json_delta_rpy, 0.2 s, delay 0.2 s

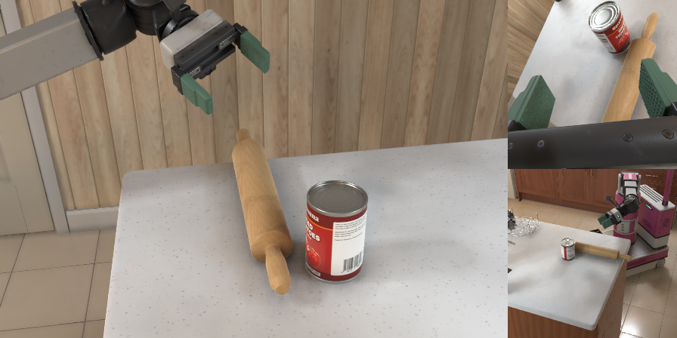R 609 802 206, 91 -9 -42, -24 -91 -33, 94. Camera 1099 225 510, -54 67 -51, 79 61 -3

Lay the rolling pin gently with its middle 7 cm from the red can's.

{"arm": {"position": {"x": -15.4, "y": 19.3, "z": -21.7}, "rotation": {"roll": 1.5, "pitch": 5.0, "yaw": -5.6}}}
